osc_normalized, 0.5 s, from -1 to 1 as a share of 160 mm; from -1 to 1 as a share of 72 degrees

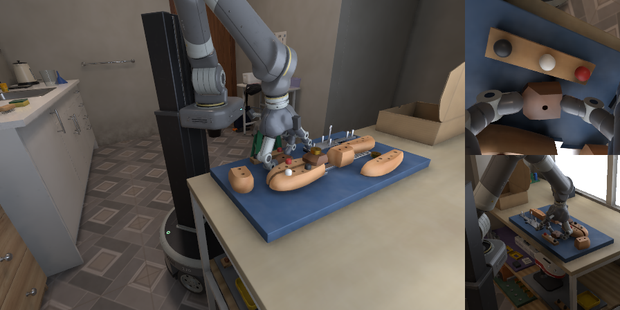R 412 -261 37, 8 16 -98, 41 89 18, 43, tips 0 -35 158, 30 106 171, 0 32 160, -30 108 170. Base. Camera 497 -854 343, -34 83 -43, 93 36 -5

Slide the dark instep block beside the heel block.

[-0.097, -0.096, 0.000, -0.001, 0.001, -0.175, 0.63, 0.000, 0.000, 0.000, 0.000, 0.000, 0.000, 0.000, 0.007, 0.004, 0.000, -0.033, 0.017, 0.000, 0.000, 0.000]
